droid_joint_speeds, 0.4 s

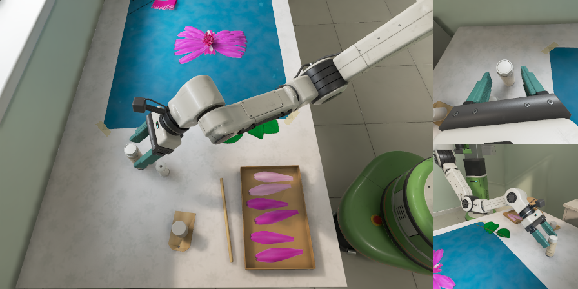R joints -51 43 -28 73 3 -62 -160, 703 677 75, 38 69 -62, 88 -48 0, 64. Torso joints 308. Camera 337 729 651, 36 -30 -88, -71 -70 -5

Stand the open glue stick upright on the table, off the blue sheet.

[0.04, -0.09, 0.08, 0.67, -0.01, -0.59, -0.07, 0.32, 0.000]
